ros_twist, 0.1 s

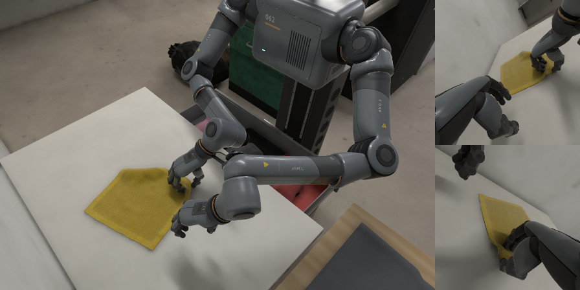R 553 16 141, 2 -1 -100, 88 -47 2, 24, tips 18 31 121, 26 69 124, 6 73 124, -15 72 121. L 646 175 220, 0 -1 -100, -54 84 -1, 46, tips 17 -15 123, 26 -78 124, 6 -78 124, -15 -78 121. Base. Camera 872 490 953, -46 -49 -74, -73 69 0

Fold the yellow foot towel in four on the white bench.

right_twist: {linear: {x: 0.000, y: 0.000, z: 0.000}, angular: {x: 0.00, y: 0.00, z: 0.00}}
right_gripper: {position: 0.015}
right_thumb: {thumb_x: -0.003, thumb_y: -0.019, thumb_z: 0.015}
right_index: {index_x: 0.000, index_y: 0.000, index_z: 0.000}
right_middle: {middle_x: 0.000, middle_y: 0.000, middle_z: 0.000}
right_ring: {ring_x: 0.001, ring_y: -0.012, ring_z: 0.000}
left_twist: {linear: {x: 0.000, y: 0.000, z: 0.000}, angular: {x: 0.00, y: 0.00, z: 0.00}}
left_gripper: {position: 0.046}
left_thumb: {thumb_x: 0.000, thumb_y: 0.000, thumb_z: 0.000}
left_index: {index_x: 0.000, index_y: 0.000, index_z: 0.000}
left_middle: {middle_x: 0.000, middle_y: 0.000, middle_z: 0.000}
left_ring: {ring_x: 0.000, ring_y: 0.000, ring_z: 0.000}
cmd_vel: {linear: {x: 0.000, y: 0.000}, angular: {z: 0.00}}
